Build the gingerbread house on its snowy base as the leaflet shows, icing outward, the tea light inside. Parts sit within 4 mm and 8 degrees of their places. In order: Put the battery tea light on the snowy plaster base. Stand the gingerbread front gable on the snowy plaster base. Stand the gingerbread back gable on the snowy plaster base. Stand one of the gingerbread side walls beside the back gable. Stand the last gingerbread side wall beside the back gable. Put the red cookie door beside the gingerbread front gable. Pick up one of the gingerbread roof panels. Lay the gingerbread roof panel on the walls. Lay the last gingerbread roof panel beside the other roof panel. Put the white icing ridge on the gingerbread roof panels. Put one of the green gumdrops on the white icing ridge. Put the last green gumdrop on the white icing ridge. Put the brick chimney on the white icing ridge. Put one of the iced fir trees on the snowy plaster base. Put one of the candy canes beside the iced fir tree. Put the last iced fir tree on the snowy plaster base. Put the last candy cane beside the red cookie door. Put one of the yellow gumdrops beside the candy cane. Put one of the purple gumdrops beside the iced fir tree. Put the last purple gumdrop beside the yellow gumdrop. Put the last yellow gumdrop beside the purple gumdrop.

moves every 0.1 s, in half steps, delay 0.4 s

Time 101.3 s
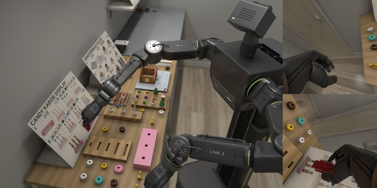C539 R432699448447583517462494408018t513518604i514560605m505538553r492535548l482534543e512644516 L507693361500600500586500551017t513475604i520445605m505446605r492466556l482467550e597632348

B483469458
B477458444
R506496517 B473451434
B472449431
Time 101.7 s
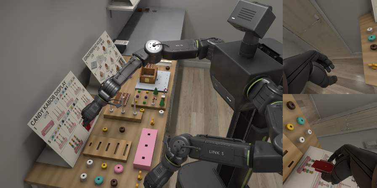C539 R432699450447583518461495408018t513518604i514560605m505538552r491535547l482535542e512644518 L506694362500600501586499550017t513475604i520445605m505446605r492466556l482467550e596632349

B473451433
B476456441
B481465452
L501502496501500502500 B488477468
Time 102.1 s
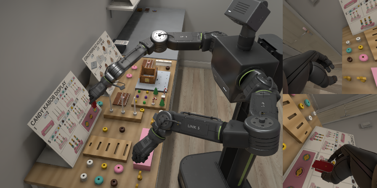C539 R434699497450583525448494415018t513518604i514560605m505538552r491535547l482535542e524644551 L495693399500600500593500537017t513475604i520445605m505446605r492466556l482467550e582631371

L500502494 B495489485
B498490488
B498481477
B496466458
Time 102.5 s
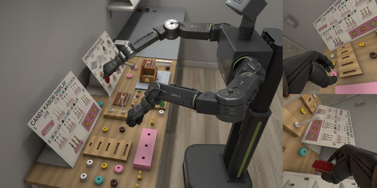C539 R446699549455583533434494425018t513518604i514560605m505538552r491535547l482535542e544644586 L489693443500600500598500521017t513475604i520445605m505446605r492466556l482467550e569632400

B494453443
B492444434
B491441431
B491444433
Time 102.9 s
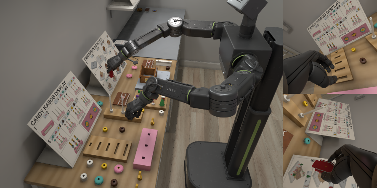C539 R450699562457583536430495429018t513518604i514560605m505538552r491535547l482535542e550644597 L486694454500600501599500515017t513475604i520445605m505446605r492466556l482467550e565632409

B492452441
B494462453
B497476470
B499490487
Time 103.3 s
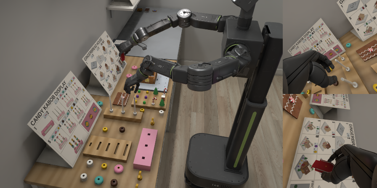C539 R467700619464583542418494443018t513518604i514560605m505538552r491535547l482535542e572644632 L484693506500600500600500497017t513475604i520445605m505446605r492466556l482467550e553632444

hold
hold
hold
hold
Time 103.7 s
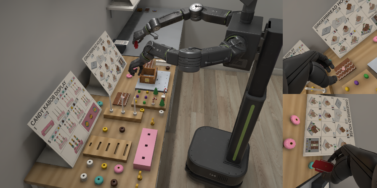C539 R488699657470583547411494455018t513518604i514560605m505538552r491535547l482535542e592644656 L489693543499600500599501483017t513475604i520445605m505446605r492466556l482467550e548632472

hold
hold
hold
hold
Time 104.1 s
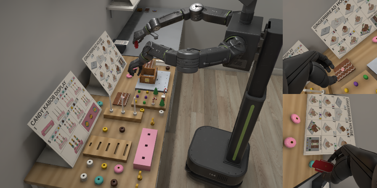C539 R487699656471583547411494455018t513518604i514560605m505538552r491535547l482535542e593644656 L488694541500600501599500483017t513475604i520445605m505446605r492466556l482467550e548632473

hold
hold
hold
R516492484503492501500
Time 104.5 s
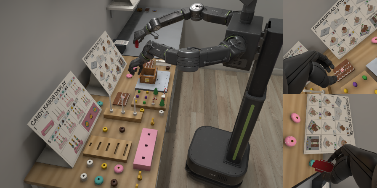C539 R488699657471583547411494455018t513518604i514560605m505538552r491535547l482535542e593644656 L488693543500600500599500483017t513475604i520445605m505446605r492466556l482467550e548632473

R527486463504484505500
R545474434507472508500
R560466411510466509500
R573460392510460509500t503515497i501485496r500501500
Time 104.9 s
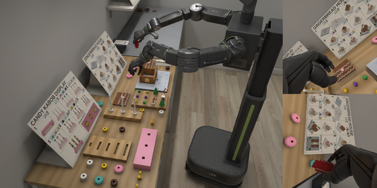C539 R488699657471583547411494455018t513518604i514560605m505538552r491535547l482535542e593644656 L488693542500600500599500483017t513475604i520445605m505446605r492466556l482467550e548632473

R580460382512458511500
R582460376510456511500e528478526
R582464375512456511500
R582468375510456509500t500515496i502486496
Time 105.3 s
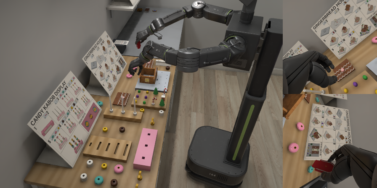C539 R493696647462580546418493443018t513518604i514560605m505538552r491535547l482535542e597640662 L488693542500600500599500483017t513475604i520445605m505446605r492466556l482467550e548632473

R582474375512456511500
R581486373512456511500
R580506375512456511500
R573540386510458509500
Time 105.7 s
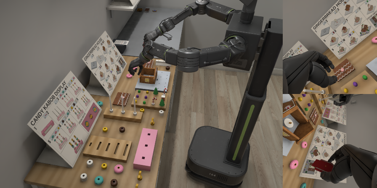C539 R505689626446574540435493424018t515518604i513560605m505538552r491536547l482535542e603637667 L488693542500600500599500483017t513475604i520445605m505446605r492466556l482467550e548632473

R562576404510462509500t499514497e478562484
R545610434507470508500
R529632460506478504500
R515636482503484503500
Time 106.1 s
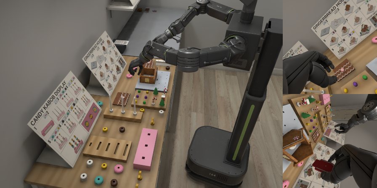C539 R518686604432567530457496410018t515519604i513560605m505538552r491536547l482535542e604637668 L488693542500600500599500483017t513475604i520445605m505446605r492466556l482467550e548632473

R508628493503488503500
R506604498
R506578500
R504546501
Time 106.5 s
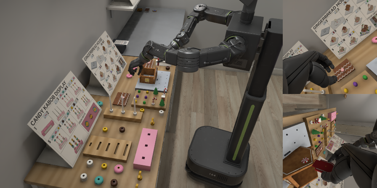C539 R526702590425563519475499403018t513518604i513560605m505538552r491536547l482535542e601650665 L488693542500600500599500483017t513475604i520445605m505446605r492466556l482467550e548632473

hold
hold
hold
hold
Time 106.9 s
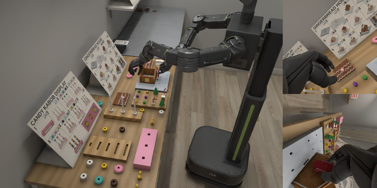C539 R527721589423562516480500402018t513518604i513560605m505538552r491536547l482535542e603666663 L488693542500600500599500483017t513475604i520445605m505446605r492466556l482467550e548632473

hold
hold
R501498502
hold
R501498502
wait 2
R499498503
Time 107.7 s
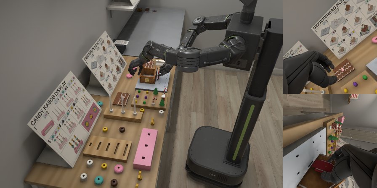C539 R527724589423562516480500402018t513518604i513560605m505538552r491536547l482535542e603668663 L488693542500600500599500483017t513475604i520445605m505446605r492466556l482467550e548632473

R494498502497502499500
R494502502
R496506501
R499508503
R499510503
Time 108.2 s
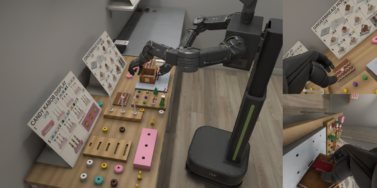C539 R526724590423562516480500402018t513518604i513560605m505538552r491536547l482535542e603668663 L488693542500600500599500483017t513475604i520445605m505446605r492466556l482467550e548632473

R499510503
R500508500
R500506500
R502504499
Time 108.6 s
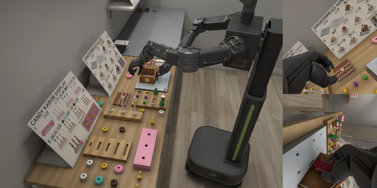C539 R525725590423562516479499402018t513518604i513560605m505538552r491536547l482535542e603669662 L488693542500600500599500483017t513475604i520445605m505446605r492466556l482467550e548632473

R503506501
R503508501
R503510501
R503510501
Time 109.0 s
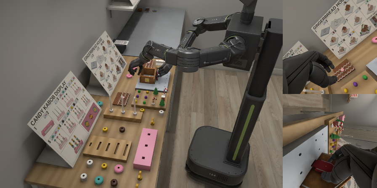C539 R524727590423562516479499402018t513518604i513560605m505538552r491536547l482535542e603670661 L488693542500600500599500483017t513475604i520445605m505446605r492466556l482467550e548632473

R503510501
R503508501
R504506501
hold
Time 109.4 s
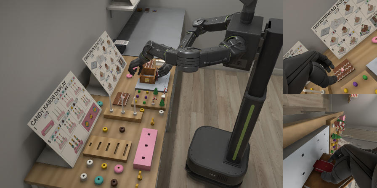C539 R524729590423562516479499402018t513518604i513560605m505538552r491536547l482535542e603671661 L488693542500600500599500483017t513475604i520445605m505446605r492466556l482467550e548632473

Rt500515496
R502500499
hold
hold
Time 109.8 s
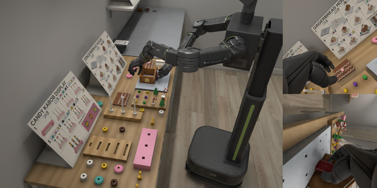C539 R525730590423562516479499402018t513518604i513560605m505538552r491536547l482535542e603673661 L488693542500600500599500483017t513475604i520445605m505446605r492466556l482467550e548632473

Rt500508499i501493499
R503500501t501500500i500499500
Rt500499500i500501500
Rt500499500i500501500
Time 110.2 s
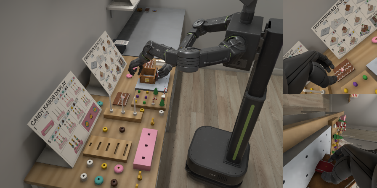C539 R524730590423562516479499402018t512518604i513560605m505538552r491536547l482535542e604673660 L488693542500600500599500483017t513475604i520445605m505446605r492466556l482467550e548632473

Rt500498500i500502500
Rt500497500i500502500
Rt500495500i500505500m500499504r500500502l500499503
Rm500500505r500499503
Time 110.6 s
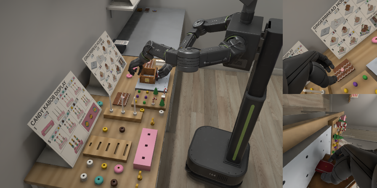C539 R524731590423562516479499402021t512517604i513561605m505538552r491536547l482535542e604673660 L488693542500600500599500483017t513475604i520445605m505446605r492466556l482467550e548632473

Rm500500505r500498506l501498505
Rm500500505l500499502
R506494500i500501500m500499504r500500503l500500501 L496506501t500507500i500494500m500493500
R516488499m500499504r500500502l500500501 L485522501i500493500
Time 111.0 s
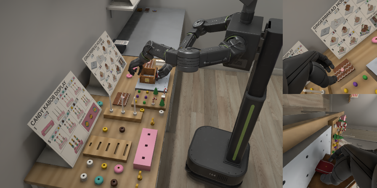C539 R524731590423562516479499402026t512513604i513565605m505537555r491536548l481534544e604673660 L488693542500600500599500483017t513475604i520445605m505446605r492466556l482467550e548632473

R527480497r500500502 L466546501500502500500t500506500
R532476495499500498500 L448572503
R533468503496508495500l501500501 L433594502500504500500
R532462519489520491500l501500501e515482525 L425610503500504500500e459542565
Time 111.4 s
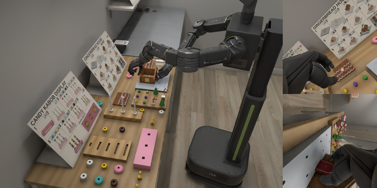C539 R525730590423562516479499402028t512511604i513567605m505537561r491534553l481533547e604673660 L487694542500600500599500483024t513479604i520442605m505442605r492466556l482467550e547632473

R528456539480536484500l500500501 L427616502e462552573
R523452560471550478500l500500501 L436614503499504503500e466554573
R516452577466558474500l500500501 L454600501
R510454585463562473500 L475582500
